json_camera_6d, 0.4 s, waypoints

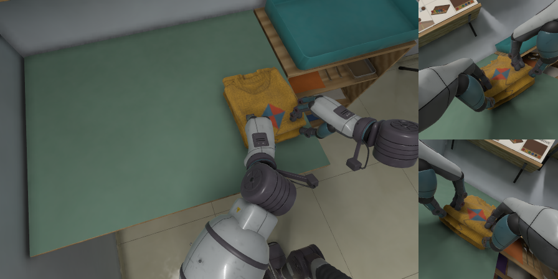R 273 -48 732, -29 17 94, -45 -89 3, 25, tips 21 35 153, 30 81 155, 6 81 154. L 140 -5 711, 8 6 99, 13 99 -7, 25, tips 21 -35 153, 30 -81 154, 6 -81 155. Base. Camera 721, 2 -38 -93
{"right": {"position": [0.273, -0.048, 0.732], "rotation": [-0.844, 0.418, -0.335, -0.452, -0.892, 0.027], "gripper": 0.025, "thumb": [0.021, 0.035, 0.153], "index": [0.030, 0.081, 0.155], "middle": [0.006, 0.081, 0.154]}, "left": {"position": [0.140, -0.005, 0.711], "rotation": [0.988, -0.135, -0.075, 0.130, 0.989, -0.070], "gripper": 0.025, "thumb": [0.021, -0.035, 0.153], "index": [0.030, -0.081, 0.154], "middle": [0.006, -0.081, 0.155]}, "base": [0.000, 0.000, 0.000]}

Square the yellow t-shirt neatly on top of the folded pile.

{"right": {"position": [0.273, -0.048, 0.733], "rotation": [-0.845, 0.417, -0.335, -0.451, -0.892, 0.028], "gripper": 0.018, "thumb": [0.021, 0.040, 0.153], "index": [0.030, 0.076, 0.155], "middle": [0.006, 0.076, 0.154]}, "left": {"position": [0.140, -0.005, 0.712], "rotation": [0.988, -0.135, -0.075, 0.130, 0.989, -0.070], "gripper": 0.017, "thumb": [0.021, -0.041, 0.152], "index": [0.030, -0.077, 0.154], "middle": [0.006, -0.077, 0.154]}, "base": [0.000, 0.000, 0.000]}
